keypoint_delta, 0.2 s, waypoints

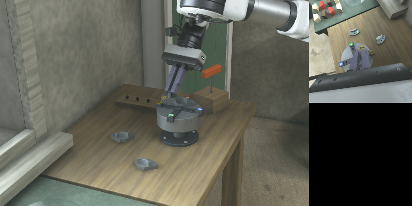R 31 542 1237, -38 74 -55, -83 -1 56, 8. Base. Camera 687, -1 43 90, 100 3 0

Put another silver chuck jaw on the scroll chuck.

R500510501493500505507500495 B500499500
